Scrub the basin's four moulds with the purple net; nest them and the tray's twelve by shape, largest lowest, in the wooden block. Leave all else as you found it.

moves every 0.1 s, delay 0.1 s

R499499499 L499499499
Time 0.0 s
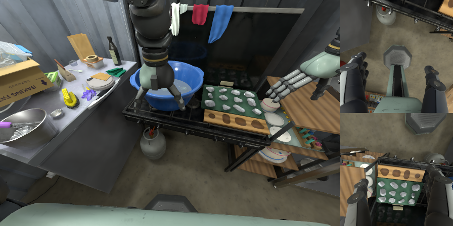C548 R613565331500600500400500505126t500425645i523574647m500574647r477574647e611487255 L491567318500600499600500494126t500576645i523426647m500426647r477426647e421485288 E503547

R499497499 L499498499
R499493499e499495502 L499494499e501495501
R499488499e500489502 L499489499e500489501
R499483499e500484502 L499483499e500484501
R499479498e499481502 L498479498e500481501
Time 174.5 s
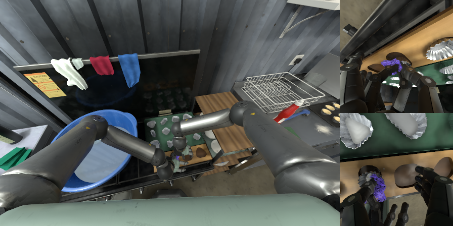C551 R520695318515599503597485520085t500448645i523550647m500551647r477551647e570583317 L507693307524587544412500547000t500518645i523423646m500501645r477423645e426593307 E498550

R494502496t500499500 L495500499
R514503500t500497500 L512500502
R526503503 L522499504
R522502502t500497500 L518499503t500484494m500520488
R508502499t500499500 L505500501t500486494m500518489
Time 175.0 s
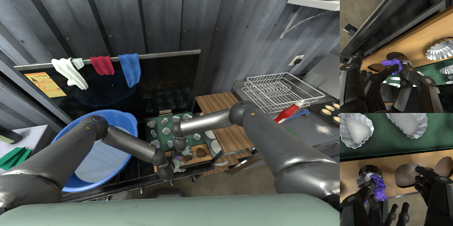C551 R523695319515599503597485520087t500446645i523550647m500551647r477551647e572583316 L510693308524587544412500547000t500518645i523423646m500501645r477423645e427594307 E498550

R489502496 L488500497
R476502493t500501500 L477499495
R480502494 L482499496e491490503
R494502497 L496499499
R513503500 L513500502
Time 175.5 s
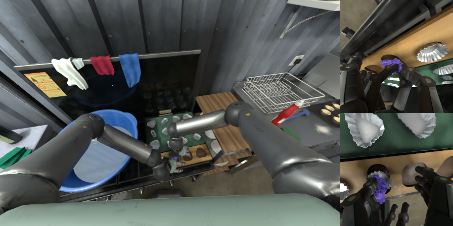C551 R517695317516599503597484520081t500452644i523550647m500551647r477551647e567584317 L505693306524587544412500547000t500518645i523423646m500501645r477423645e424592308 E498550

R526503503t500494501 L522500504
R521502502t500495501 L517500503t500484494m500520488
R507502499 L505500501t500486494m500518489
R489502495 L489499497
R476503493t500501500 L478499495
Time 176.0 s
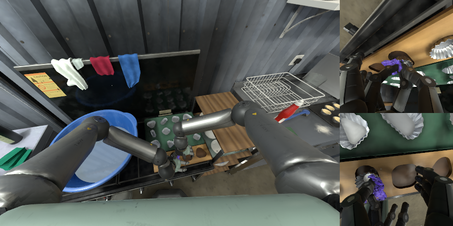C551 R522695319515599503597484520088t500445645i523550647m500551647r477551647e572583316 L509693307523587544412500547000t500518645i523423646m500501645r477423645e427594307 E498550

R480503494t500501500 L482499496
R494502497t500499500 L495499499
R513503500 L512500502e510503501
R526503503t500494500 L522500504e517507500
R523502502t500496500 L518500503t500484494m500520488
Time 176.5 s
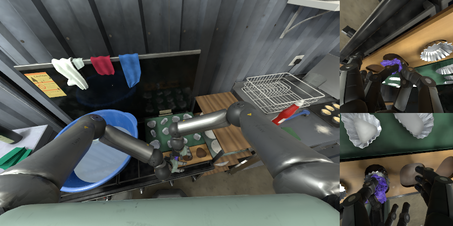C551 R522695318515599503597484520086t500447645i523550647m500551647r477551647e571583317 L509693307524587544412500547000t500518645i523423646m500501645r477423645e427593308 E498550

Rt500498500 Lt500485494m500519489
Lt500486494m500518489
Rt500501501
Rt500502501
hold
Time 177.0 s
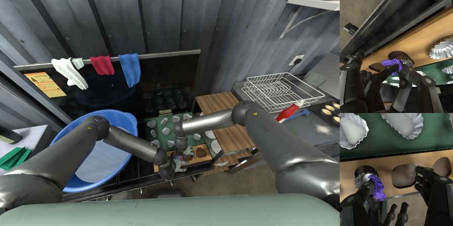C551 R524695319515599503597484520088t500445645i523550647m500551647r477551647e573583316 L511693308524587544412500547000t500518645i523423646m500501645r477423645e428594307 E498550

Rt500502501
Rt500503500
R494503497 L494499498
R481503494t500503500 L482499496
R478502493t500502501 L480500495
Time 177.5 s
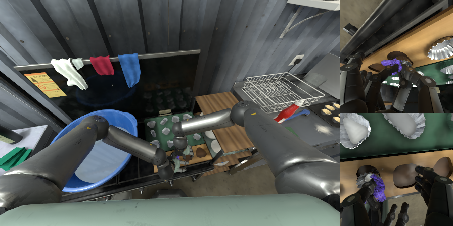C551 R521695318515599503597484520084t500449645i523550647m500551647r477551647e571583316 L508693307524587544412500547000t500518645i523423646m500501645r477423645e427594307 E498550

R486502495 L488500497
R504502498t500498500 L503500500
R521503502t500494500 L519499504
R526502503t500494500 L522499504
R516502501t500496500
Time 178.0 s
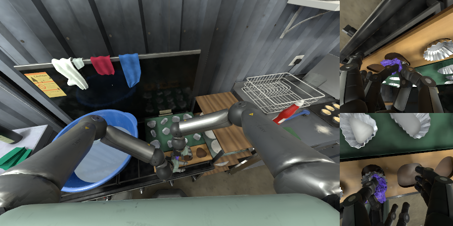C551 R522695318516599503597484520084t500449645i523550647m500551647r477551647e570584317 L509693307524587544412500547000t500518645i523423646m500501645r477423645e426593307 E498550

R498503498 L496500499e500496502
R480502494 L481500496e490490504
R476502492e472504502 L479499495e488490503
R486502495t500499500 L488499497
R504502499t500498500 L504500501t500483492m500522486
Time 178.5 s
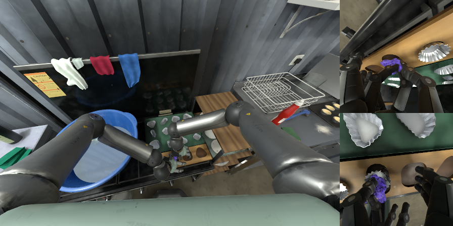C551 R517695317516599503597484520083t500450645i523550647m500551647r477551647e567584317 L505693306524587544412500547000t500518645i523423646m500501645r477423645e425592308 E498550

R522503502t500496500 L519500504t500486494m500518489
R526502503t500496500 L522499504
R516502501 Lt500483493m500522486
R498502498 L496500499t500486495m500518490
R480502494t500501501 L481500496
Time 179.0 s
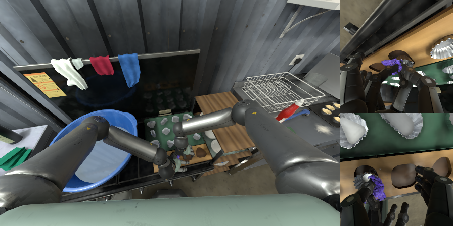C551 R522695319515599503597484520087t500446645i523550647m500551647r477551647e570582317 L509693307523587544412500547000t500518645i523423646m500501645r477423645e426594307 E498550

R476502493 L479499495
R486502495t500500501 L488499497
R504502499t500498500 L504500500t500483492m500522486e505500501
R522503502t500496500 L520500503t500486494m500518489e515506499
R526503503t500496500 L522500504
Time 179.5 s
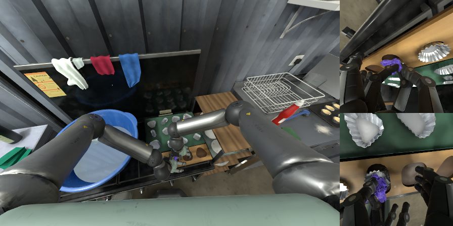C551 R520695318516599503597484520085t500448645i523550647m500551647r477551647e570583317 L508693307524587544412500547000t500518645i523423646m500501645r477423645e427593308 E498550

R516503501 L512500502t500483493m500522486
R498502498 L496499499t500486494m500518489
R480502494t500501500 L481499496
R476503493t500502500 L479499495
R486502495 L488499497
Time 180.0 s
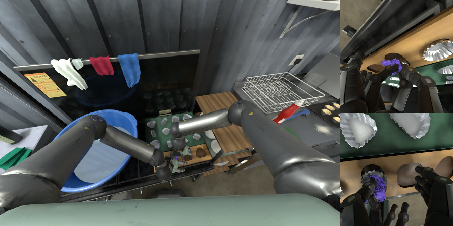C551 R517695317516599503597484520083t500450645i523550647m500551647r477551647e566583317 L505693306524587544412500547000t500518645i523423646m500501645r477423645e424592307 E498550

R504502498 L504500500
R522503502 L519500504
R526502503t500496501 L521500504e516508499
R516502501 L512499502
R498502498 L497499499
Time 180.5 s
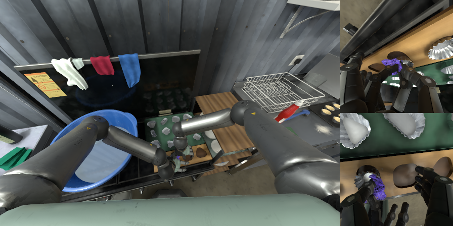C551 R523695319515599503597485520088t500445645i523550647m500551647r477551647e571582317 L510693308523587544412500547000t500518645i523423646m500501645r477423645e428594307 E498550

R480503494t500501500 L481500496
R476503492t500501500 L479500495
R487502495t500499500 L488499497
R505502499 L504499500
R522503502t500495500 L519500504
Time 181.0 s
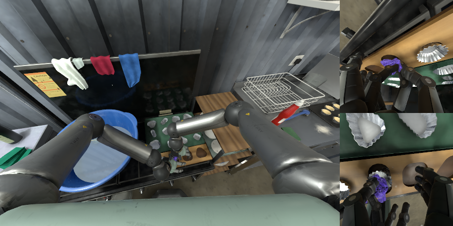C551 R518695317516599503597484520084t500449645i523550647m500551647r477551647e567583317 L506693306524587544412500547000t500518645i523423646m500501645r477423645e425592308 E498550

R526503503t500496500 L522500504
R516503501
R498502498 L496499499e500496502
R480502494t500501501 L481500496e490489504
R476502493t500501501 L479500495
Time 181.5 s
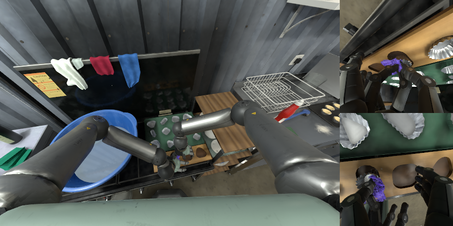C551 R519695318515599503597484520086t500447645i523550647m500551647r477551647e568583317 L507693307524587544412500547000t500518645i523423646m500501645r477423645e425593307 E498550

R486502495 L488499497
R504502499t500498500 L504499500
R522503502 L519500504
R526503503t500497499 L521500504
R516503501 L513499502t500483492m500522486
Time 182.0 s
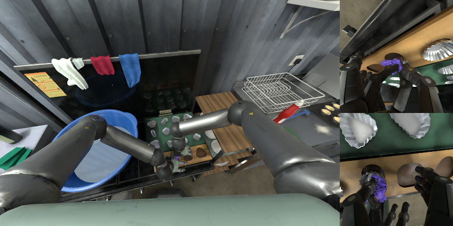C551 R522695318516599503597484520086t500447645i523550647m500551647r477551647e569583317 L509693307524587544412500547000t500518645i523423646m500501645r477423645e426593307 E498550

R498502498 L496499499t500486494m500518489
R480502494 L481500496
R476502493 L479500495e489489504
R486502495t500499501 L488499497
R504502499 L504499501t500483493m500522486
